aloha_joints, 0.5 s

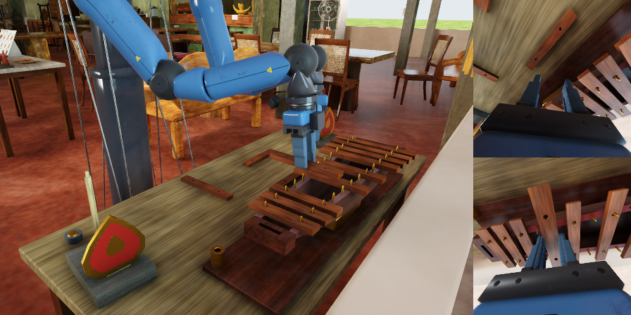R joints -23 34 73 -3 -99 23, 620 -5 183, 15 0 -99, 1 100 0, 27. L joints 4 12 104 9 -110 -61, 512 214 158, 9 -14 -99, 87 50 1, 44. Torso joints 721. Base. Camera 953 -673 503, -58 71 -40, 78 63 1
[0.073, 0.201, 1.808, 0.160, -1.921, -1.063, 0.47, -0.395, 0.594, 1.278, -0.057, -1.732, 0.396, 0.29, 0.721, 0.000, 0.000, 0.000]

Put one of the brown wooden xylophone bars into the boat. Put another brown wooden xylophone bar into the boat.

[0.044, 0.135, 1.694, 0.073, -1.822, -1.445, 0.47, -0.381, 0.746, 0.958, -0.062, -1.564, 0.400, 0.00, 0.721, 0.000, 0.000, 0.000]
